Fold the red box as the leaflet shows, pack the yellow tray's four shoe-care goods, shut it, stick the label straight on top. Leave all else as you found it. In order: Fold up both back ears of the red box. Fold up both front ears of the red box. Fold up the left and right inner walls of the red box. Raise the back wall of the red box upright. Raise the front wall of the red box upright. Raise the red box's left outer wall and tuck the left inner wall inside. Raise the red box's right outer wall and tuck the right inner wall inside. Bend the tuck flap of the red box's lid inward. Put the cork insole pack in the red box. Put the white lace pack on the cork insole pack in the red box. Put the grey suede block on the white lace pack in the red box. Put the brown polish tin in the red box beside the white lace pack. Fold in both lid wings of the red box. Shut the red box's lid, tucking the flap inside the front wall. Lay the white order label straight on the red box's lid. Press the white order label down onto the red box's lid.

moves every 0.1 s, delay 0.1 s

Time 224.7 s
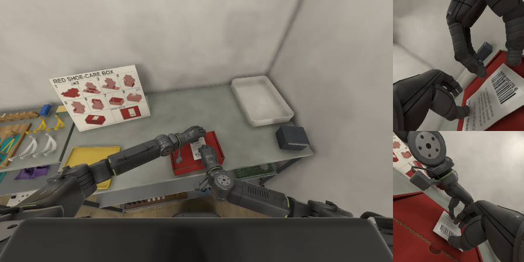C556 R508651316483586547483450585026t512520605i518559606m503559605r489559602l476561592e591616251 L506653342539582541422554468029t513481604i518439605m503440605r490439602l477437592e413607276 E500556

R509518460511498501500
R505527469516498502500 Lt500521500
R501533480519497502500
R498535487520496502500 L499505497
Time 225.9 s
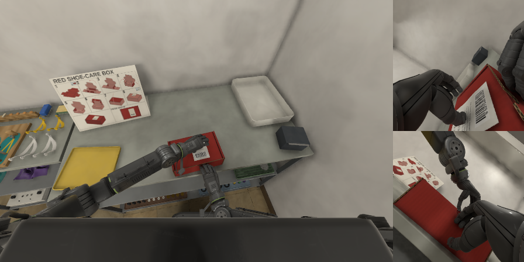C556 R510667304475564573480423561029t512518604i518561606m503559605r489561602l476563592e588619241 L509653329539582542421553469035t503487603i518439605m503440605r490439602l477437592e415615262 E500556

L495489470499497499500t516508501
R502499499 L478474477499495498500t516506501
R512493490499500500500m500503501e514493498 L459467483499492497500t511504500e474492458
R523484481498500499500 L445469485500489497500t497493500e467485455
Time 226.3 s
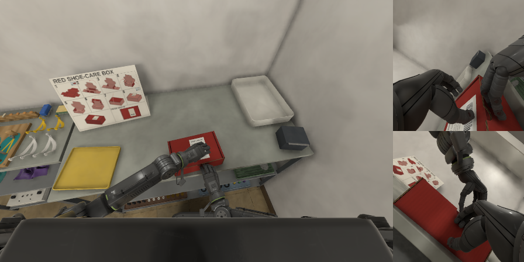C556 R510667304476564573480423561029t512518604i518561606m503559605r489561602l476563592e588619241 L510651319538582542422553467039t517491604i518439605m503440605r490439602l477437592e414618250 E500556

R534474481497500499500m500501501 L437476484500488497500t492490500e465480451
R542466488497499499500m500499500 L434479484500487497500t491490500e464474451
R546461497497499499500 L434481484500486497500t495494500e466470452
R547459502497499499500 L434481485499486497500e468465453
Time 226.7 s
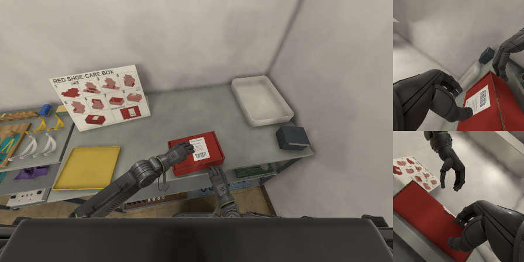C556 R519661299476566571479425563030t512518604i518561606m503562606r489561602l476563592e599613239 L490641314536581546429556457033t515485605i518439605m503440605r490439602l477437592e403613235 E500556

R547458504496499498500 L434482485500486497500t499499500
R545460503 L437482486500487498500
R532470502498500499500 L454487489500491499500
hold
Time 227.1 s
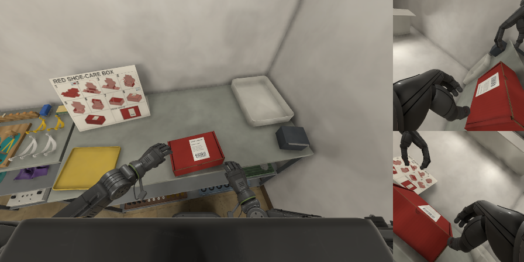C556 R532649299476570568477428566030t512518604i518561606m503561605r489561602l476563592e615598238 L471636310532581550437557447030t513482605i518439605m503440605r490439602l477437592e393601220 E500556

hold
R501499501500500500500 L498499500500499500500
L499500500
hold
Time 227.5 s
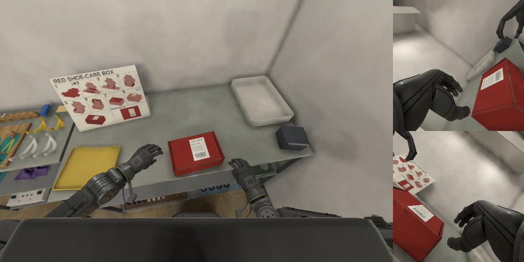C556 R538643300477571567477429567030t512518604i518561606m503561605r489561602l476563592e618593238 L462633309529580552441558444030t513482605i518439605m503440605r490439602l477437592e391597216 E500556

hold
hold
hold
hold
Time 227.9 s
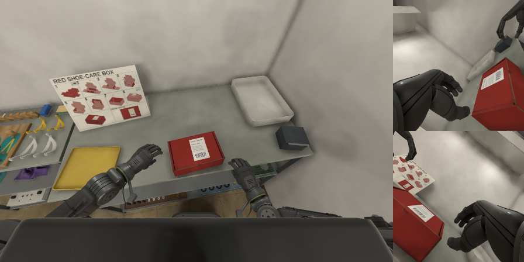C556 R539644300477571567477429567030t512518604i518561606m503561605r489561602l476563592e618593238 L462633309529580552441558444030t513482605i518439605m503440605r490439602l477437592e391597216 E500556

hold
hold
hold
hold
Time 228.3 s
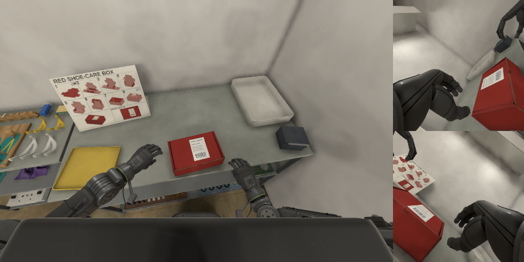C556 R538644300477571567477429567030t512518604i518561606m503561605r489561602l476563592e618593238 L462633309529580552441558444030t513482605i518439605m503440605r490439602l477437592e391597216 E500556

hold
hold
hold
hold
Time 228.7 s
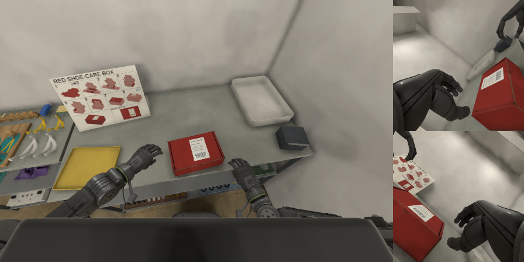C556 R538644300477571567477429567030t512518604i518561606m503561605r489561602l476563592e618593238 L462633309529580552441558444030t513482605i518439605m503440605r490439602l477437592e391597216 E500556

done
